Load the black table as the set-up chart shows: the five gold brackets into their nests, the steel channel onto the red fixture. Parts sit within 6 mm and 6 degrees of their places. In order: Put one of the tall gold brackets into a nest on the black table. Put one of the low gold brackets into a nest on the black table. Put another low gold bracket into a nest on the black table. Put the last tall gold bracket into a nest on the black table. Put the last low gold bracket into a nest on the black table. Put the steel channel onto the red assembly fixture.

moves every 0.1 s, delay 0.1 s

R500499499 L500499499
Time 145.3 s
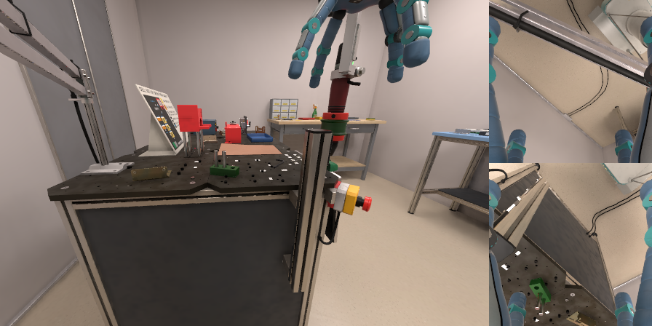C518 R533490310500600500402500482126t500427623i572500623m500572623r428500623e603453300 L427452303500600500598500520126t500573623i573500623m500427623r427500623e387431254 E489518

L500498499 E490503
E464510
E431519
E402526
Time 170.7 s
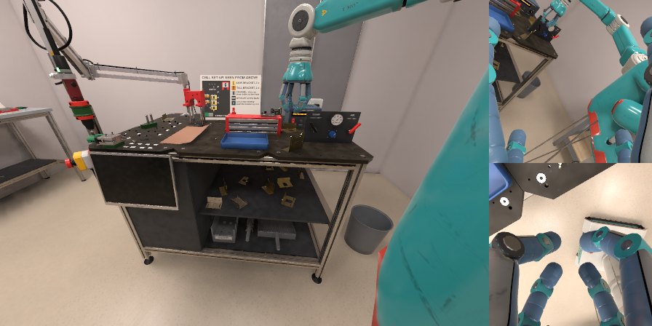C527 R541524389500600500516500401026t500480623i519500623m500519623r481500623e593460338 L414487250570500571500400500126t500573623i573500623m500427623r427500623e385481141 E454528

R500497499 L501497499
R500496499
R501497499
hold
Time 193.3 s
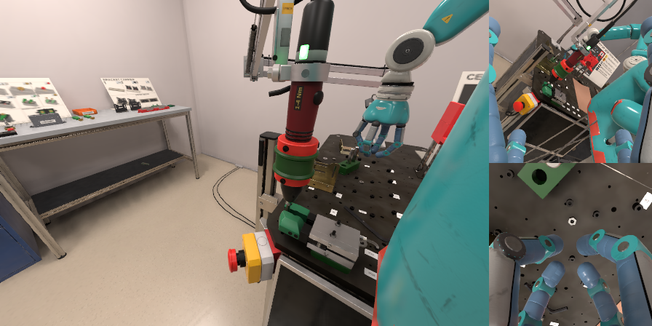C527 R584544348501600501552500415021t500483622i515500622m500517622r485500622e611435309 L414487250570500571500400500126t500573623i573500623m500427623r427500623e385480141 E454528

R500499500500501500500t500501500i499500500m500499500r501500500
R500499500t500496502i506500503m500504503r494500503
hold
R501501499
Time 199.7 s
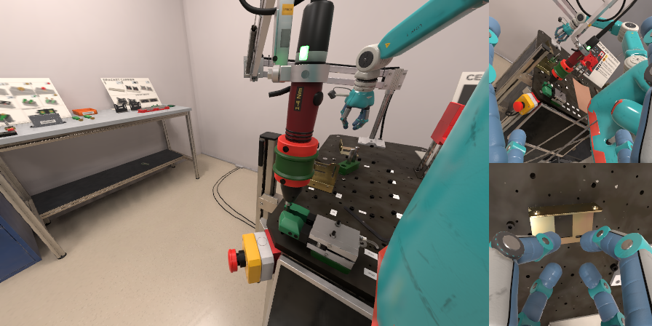C527 R602542404509598520593484533027t500480623i520500623m500520623r480500623e606457329 L414487250570500571500400500126t500573623i573500623m500427623r427500623e385481141 E454528

R501532511487500505500t500502500i498500500m500498500r502500500
R501529505493500504500t500505500i495500500m500495500r505500500
R501526501
R502517500500500500500t500505500i495500500m500495500r505500500
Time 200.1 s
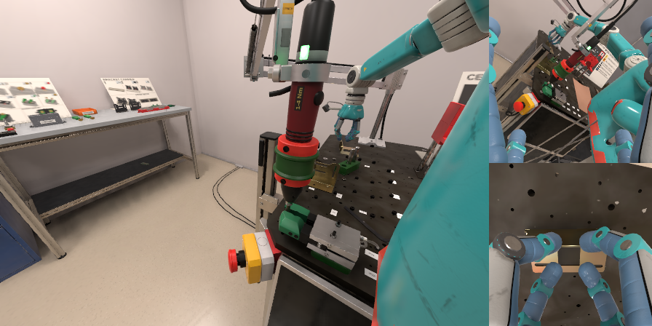C527 R601556407501600501594499534023t500482623i519500623m500519623r481500623e596477338 L414487250570500571500400500126t500573623i573500623m500427623r427500623e385480141 E454528

Rt500505500i495500500m500495500r505500500
Rt500505500i495500500m500495500r505500500
Rt500505500i495500500m500495500r505500500
Rt500505500i494500500m500494500r506500500
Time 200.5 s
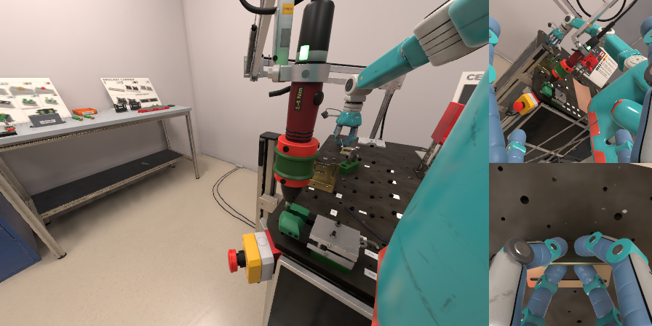C527 R602561407501600501594499534012t500488623i513500623m500513623r487500623e594481339 L414487250570500571500400500126t500573623i573500623m500427623r427500623e385481141 E454528

Rt500505500i494500500m500494500r506500500
Rt500501500i494500500m500494500r506500500
R501498501t500505497i493500496m500493496r507500496
Rt500518487i475500481m500475481r525500481
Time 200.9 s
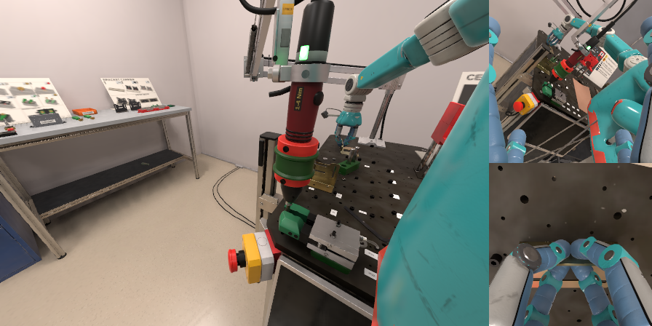C527 R602561407501600501594499534005t500491624i509500625m500509625r491500625e594481339 L414487250570500571500400500126t500573623i573500623m500427623r427500623e385481141 E454528

R500499500t500529477i463500463m500463463r537500463
Rt500531472i461500456m500461456r539500456
Rt500529473r538500457
R501492499t500529474e500493502
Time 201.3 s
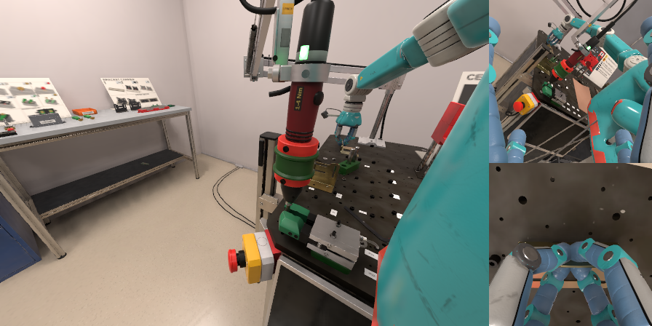C527 R602561407501600501594499534000t500494622i507500623m500507623r494500623e594481339 L414487250570500571500400500126t500573623i573500623m500427623r427500623e385481141 E454528

R500478499
R500463500500501500500t500528475r538500458
R501453499500502500500
R501453499500504500500
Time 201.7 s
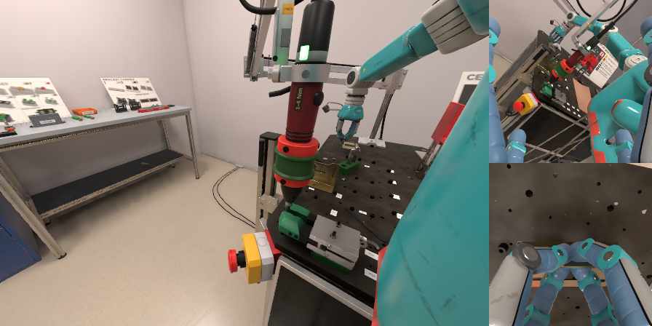C527 R602553408501600501594499534000t500494622i507500623m500507623r494500622e595475339 L414487250570500571500400500126t500573623i573500623m500427623r427500623e385481141 E454528

R500460499499506500500
R500471499499506500500
R500484500
hold
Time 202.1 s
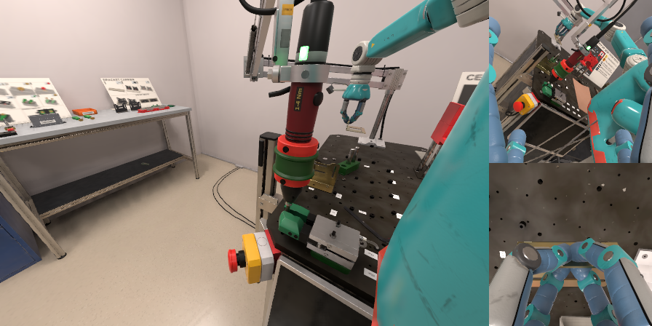C527 R602537408501600500596499527000t500494622i506500623m500507623r494500622e598466336 L414487250570500571500400500126t500573623i573500623m500427623r427500623e385481141 E454528

hold
hold
hold
R501498499
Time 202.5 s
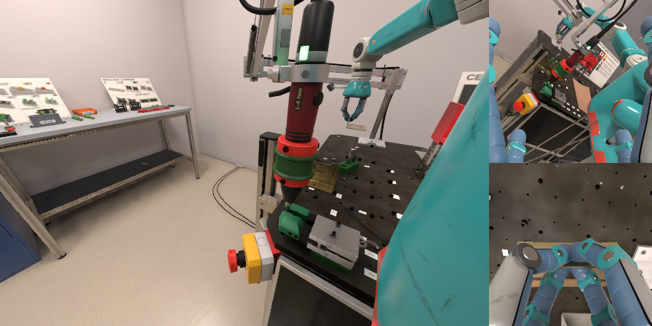C527 R602536408501600500596499526000t500494622i506500623m500507623r494500622e598466336 L414487250570500571500400500126t500573623i573500623m500427623r427500623e385481141 E454528

hold
R500499499
R500499499
hold
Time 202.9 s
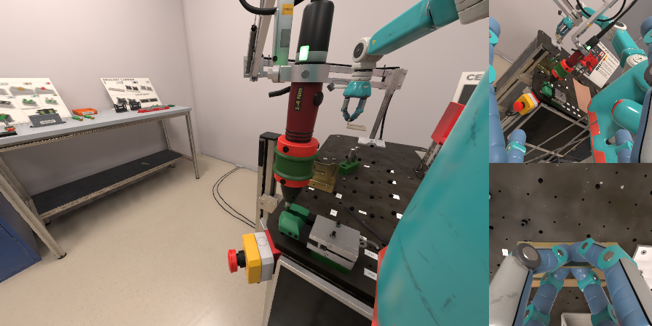C527 R602536407501600500596499526000t500494622i506500623m500507623r494500622e598466336 L414487250570500571500400500126t500573623i573500623m500427623r427500623e385481141 E454528

hold
R498498489500507500500
R496498478500515500500
R496497472500519500500
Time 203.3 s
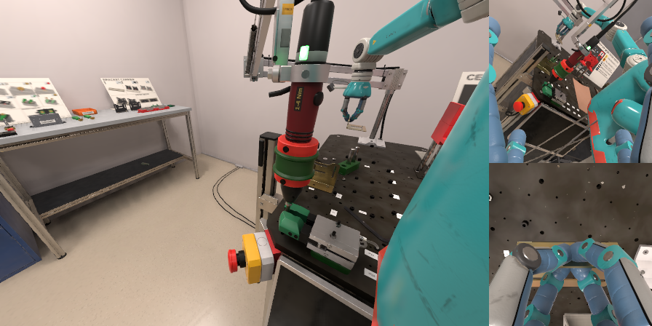C527 R601536406501600500597499523000t500494622i506500623m500507623r494500622e599464335 L414487250570500571500400500126t500573623i573500623m500427623r427500623e385481141 E454528

R495497473500519500500
R495498474499518500500
R495499474499518500500
R495499473499518500500
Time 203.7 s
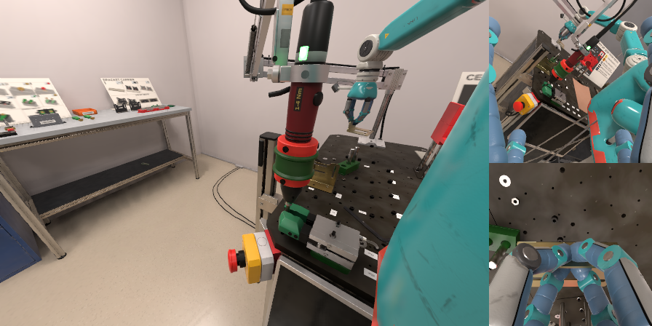C527 R599536395502600500600498495000t500494622i506500623m500507623r494500622e606455327 L414487250570500571500400500126t500573623i573500623m500427623r427500623e385481141 E454528

R496498473499518500500
R496498474500519500500t500527476i462500456
R495498475500519500500
R495498474499518500500
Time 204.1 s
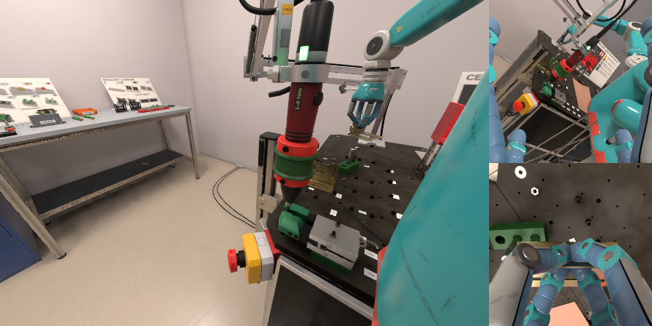C527 R597536384501600499595498469000t500494622i506500623m500507623r494500622e610448321 L414487250570500571500400500126t500573623i573500623m500427623r427500623e385481141 E454528

R495498474499518500500
R495498474499518500500e505490486
R495498474500518500500
R495498474500518500500
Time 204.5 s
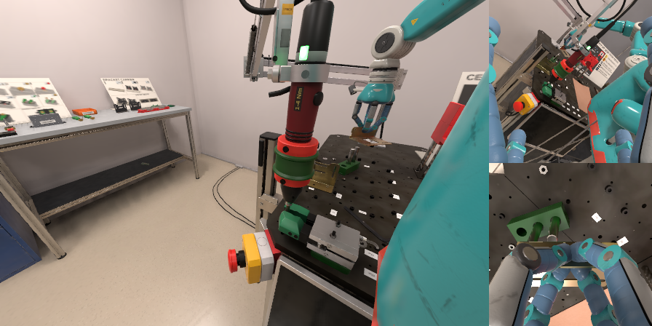C527 R595536374501600499585498447000t500494622i506500623m500507623r494500622e612442315 L414487250570500571500400500126t500573623i573500623m500427623r427500623e385481141 E454528

R495498474499518500500
R495499475499518500500
R495499475499518499500
R495499474499519499500
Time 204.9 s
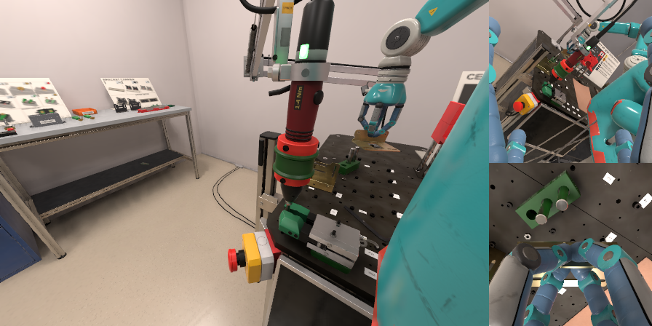C527 R592536363501600498568498427000t500494622i506500623m500507623r494500622e612437309 L414487250570500571500400500126t500573623i573500623m500427623r427500623e385480141 E454528

R495500474500519500500
R496504476500518500500
R496510479499518499500
R497516486499518499500e500504506
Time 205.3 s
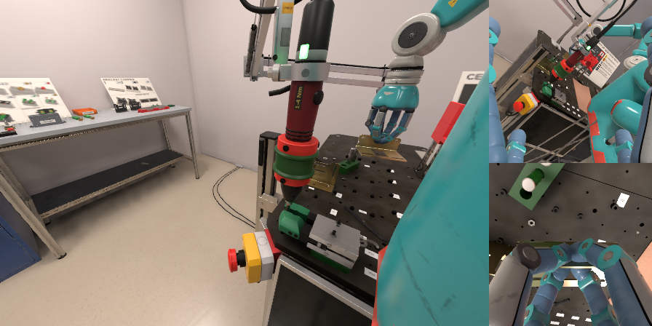C527 R590537352501600498542498409000t500494622i506500623m500507623r494500622e611432305 L414487250570500571500400500126t500573623i573500623m500427623r427500623e385480141 E454528

R498521492499517500500
R500525497500511500500
R501526499500505500500
R500516500
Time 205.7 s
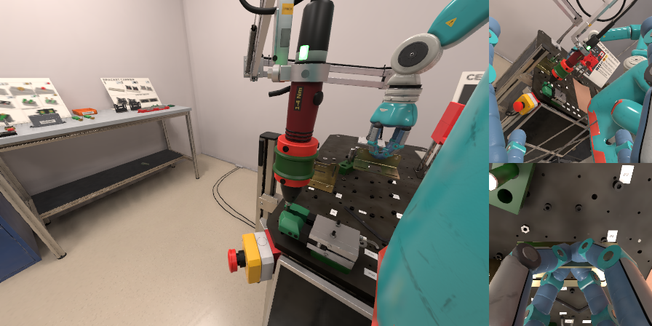C527 R589547347501600497521497402000t500494622i506500623m500507623r494500622e611436310 L414487250570500571500400500126t500573623i573500623m500427623r427500623e385481141 E454528

hold
hold
Rt500527477i461500455m500461456
R500499500
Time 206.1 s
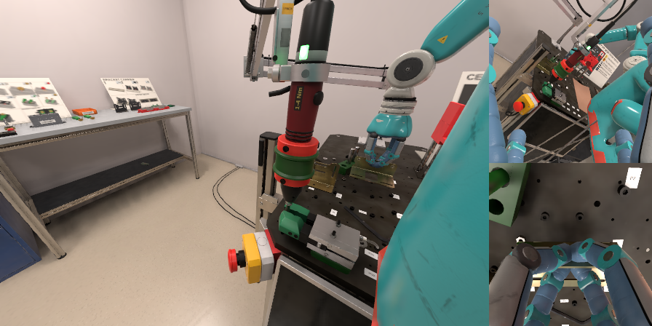C527 R589552347501600497520497402000t500494622i506500623m500507623r494500622e611438313 L414487250570500571500400500126t500573623i573500623m500427623r427500623e385480141 E454528

R500506500500500499500
R500513500
R499516501
R500515500500500499500
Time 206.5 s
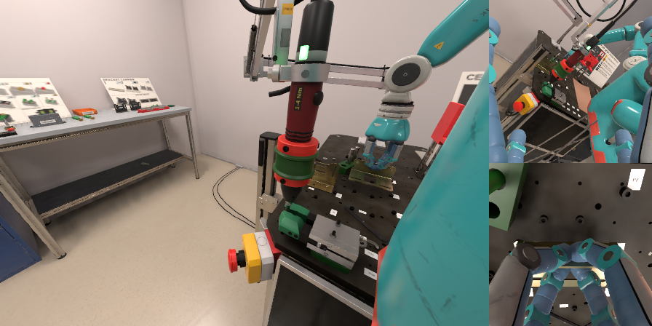C527 R589555347501600497520497402000t500494622i506500623m500507623r494500622e611440315 L414487250570500571500400500126t500573623i573500623m500427623r427500623e385480141 E454528

R501512500
R500508500t500521484i467500468m501467469r532500470
R501504500t500508496i486500492m500486492r513500492
R502501501t500499500i501500500m500501500r499500500
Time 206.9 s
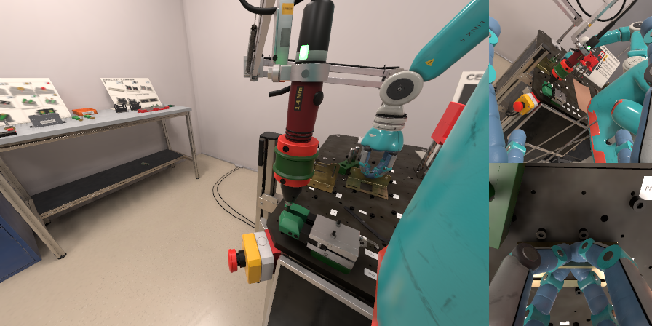C527 R588561348502600497520496402000t500494622i506500623m500507623r494500622e610445319 L414487250570500571500400500126t500573623i573500623m500427623r427500623e385480141 E454528

R502500501t500498500i502500500m500502500r498500500
Rt500497500i503500500m500503500r497500500
Rt500497499i504500499m500504499r497500499
Rt500489500i512500500m500511500r489500500
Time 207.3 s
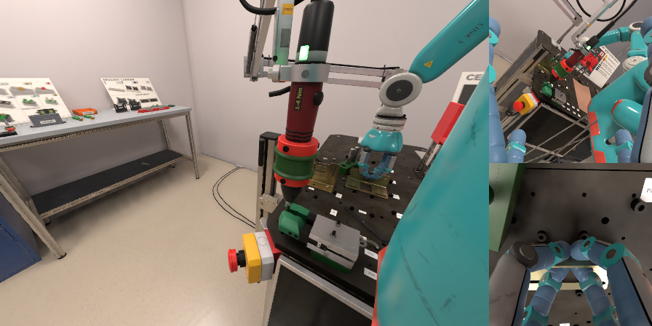C527 R589561348502600497520497402004t500491623i509500623m500509623r491500623e610445319 L414487250570500571500400500126t500573623i573500623m500427623r427500623e385481141 E454528

Rt500488500i513500500m500513500r487500500
Rt500492501i508500501m500509501r491500501
Rt500498501m500503501r496500501
R500493500t500504500i496500500m500496500r504500500
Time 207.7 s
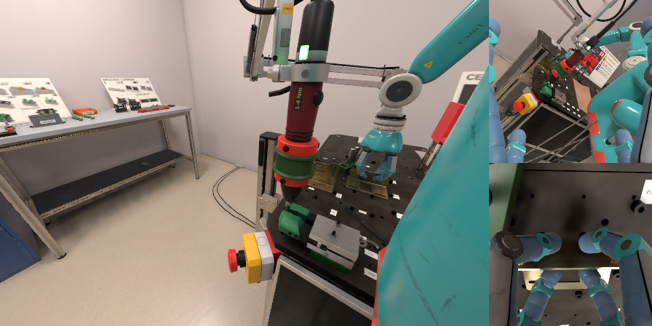C527 R589561348502600497520497402027t500480623i520500623m500520623r480500623e610445319 L414487250570500571500400500126t500573623i573500623m500427623r427500623e385481141 E454528

R500477499t500501499i498500499m500497499r502500499
R500464499500498500500t500511495i484500492m500484492r516500492
R501462499500492500500t500501500i498500500m500498500r502500500
R503466499500486499500t500509497i487500494m500486494r513500494
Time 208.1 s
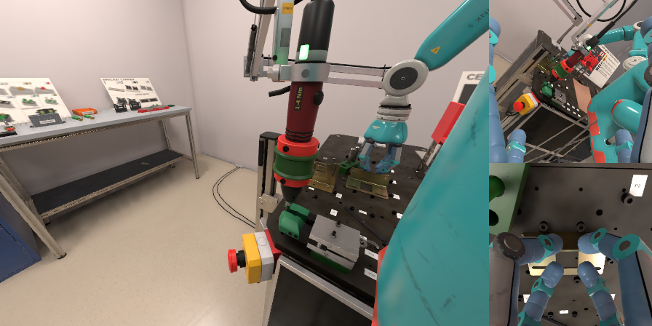C527 R589553348503600497521497402019t500483622i516500622m500516622r484500621e610440314 L414487250570500571500400500126t500573623i573500623m500427623r427500623e385480141 E454528

R507471499499483498500t500515491i479500486m500479486r521500486
R510474499499482498500t500498502i503500502m500502502r497500502
R513477499498481498500i509500505m500509505r491500505
R516478499498481498500e504492483
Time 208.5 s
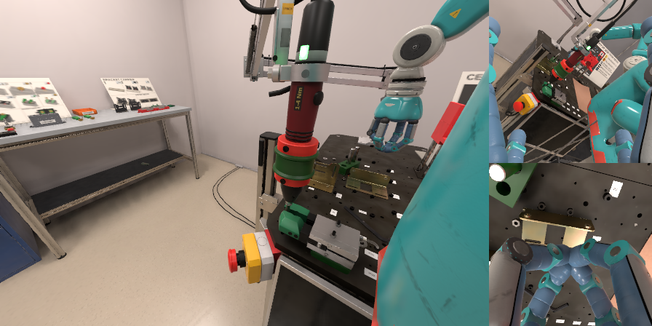C527 R592541348506600497542495410002t500492619i506500618m500507618r494500618e611432306 L414487250570500571500400500126t500573623i573500623m500427623r427500623e385481141 E454528

R518479499498481498500i506500503r494500503e505493483
R515482499499484498500
R509490499499491499500
hold
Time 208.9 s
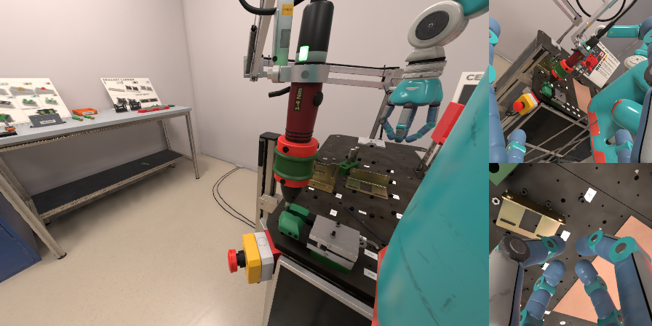C527 R598533347510599497565491424017t500485623i515500623m500515623r485500623e612429300 L414487250570500571500400500126t500573623i573500623m500427623r427500623e385481141 E454528

hold
hold
B499500500
B493500497
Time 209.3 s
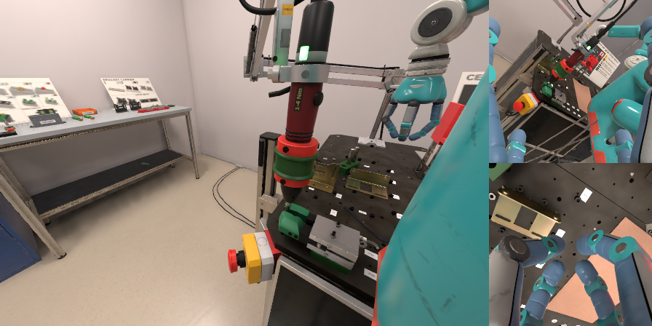C527 R599532347510599496566491426018t500485623i516500623m500515623r484500623e612429299 L414487250570500571500400500126t500573623i573500623m500427623r427500623e385481141 E454528

B484500493
B475500487
R503498497501500500500 B465500482
R502498498 B456500477
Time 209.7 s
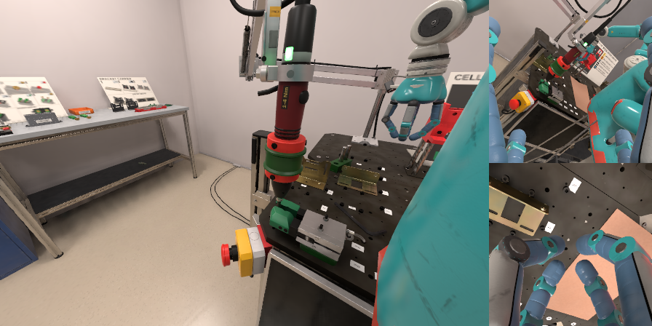C527 R599532347510599496566490426018t500485623i516500623m500515623r484500623e613429299 L414487250571500571500400500126t500573623i573500623m500427623r427500623e386480140 E454528

L502498499 B448500473
R502499498 B441500469
B436500465
B433500462
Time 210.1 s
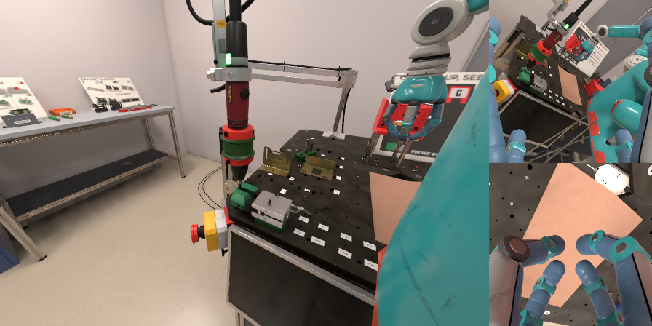C527 R599532347511599497566490426018t500485623i516500623m500515623r484500623e612428298 L414487250571500571500400500126t500573623i573500623m500427623r427500623e385481141 E454528

B431500458
R501498500 L500499500 B431500456
R501498500 B432501454
B435501454
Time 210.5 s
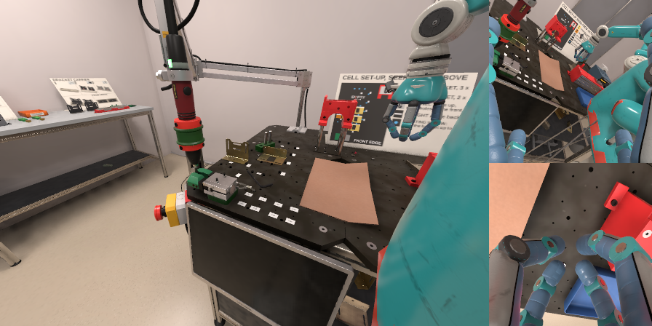C527 R599532347510599497566491426018t500485623i516500623m500515623r484500623e612428299 L414487250570500571500400500126t500573623i573500623m500427623r427500623e385481141 E454528

B439501455
B445501457
B453501460
B461502464
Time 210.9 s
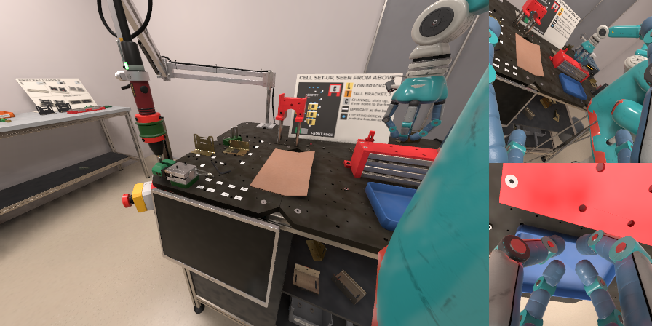C527 R599532347510599497566491426018t500485623i516500623m500515623r484500623e612429299 L414487250570500571500400500126t500573623i573500623m500427623r427500623e385481141 E454528

B470502469
B480502477
R498499501 B490502485
R497499502 L498499501
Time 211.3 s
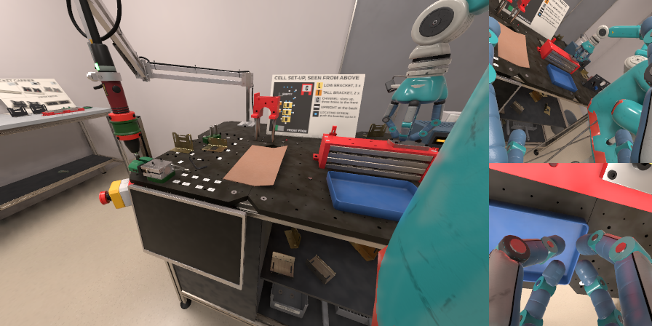C527 R599532347510599497566491426018t500485623i516500623m500515623r484500623e613429298 L414487250570500571500400500126t500573623i573500623m500427623r427500623e385481142 E454528

hold
L499499500
hold
R502498498
